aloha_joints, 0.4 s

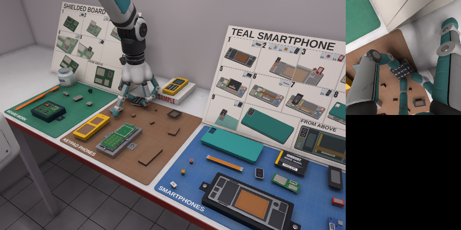R joints 9 55 88 1 36 84, 639 -87 10, 0 0 -100, -6 -100 0, 36, tips 0 -27 133, 108 -35 134, 15 22 133, -14 21 133, -107 -35 135. Torso joints 693. Camera -36 -399 472, 78 22 -58, 26 -96 -1
[0.153, 0.968, 1.542, 0.009, 0.626, 1.472, 0.23, 0.000, -0.027, 0.133, 0.108, -0.035, 0.134, 0.015, 0.022, 0.133, -0.014, 0.021, 0.133, -0.107, -0.035, 0.135, 0.693]

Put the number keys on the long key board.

[0.156, 0.935, 1.575, 0.008, 0.626, 1.470, 0.21, 0.000, -0.026, 0.132, 0.103, -0.034, 0.137, 0.014, 0.020, 0.132, -0.014, 0.019, 0.132, -0.107, -0.035, 0.134, 0.693]
